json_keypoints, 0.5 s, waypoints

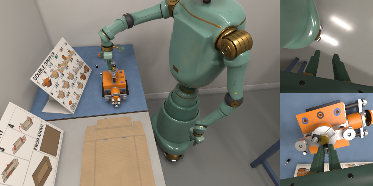R 520 -170 980, 0 0 -100, 29 96 0, 11. L 73 282 483, 0 0 -100, 2 100 0, 30. Base. Camera 729 688 1638, -31 -63 -71, -91 41 3
{"right": {"points": [519.9, -170.1, 1099.7, 515.5, -184.4, 979.6, 524.5, -154.9, 979.8]}, "left": {"points": [73.6, 282.3, 602.8, 73.8, 307.2, 482.9, 73.0, 257.7, 482.8]}, "base": [0.0, 0.0, 0.000]}

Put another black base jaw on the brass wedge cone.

{"right": {"points": [518.1, -170.2, 1098.3, 512.8, -190.6, 978.1, 525.7, -148.7, 978.4]}, "left": {"points": [73.9, 282.2, 602.8, 74.0, 307.1, 482.8, 73.3, 257.5, 482.8]}, "base": [-0.1, 0.2, 0.000]}
